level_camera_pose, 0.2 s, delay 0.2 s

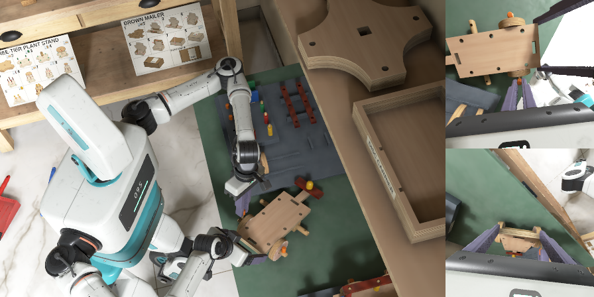R -109 1501 696, 35 86 38, -74 0 67, 110. L -122 1486 811, -15 97 -16, -65 -23 -72, 12. Base. Camera 1587, -10 81 57, 99 12 0
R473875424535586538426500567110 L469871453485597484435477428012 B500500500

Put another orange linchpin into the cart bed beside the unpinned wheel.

R473875424535586538426500567100 L469873453485597483435477428000
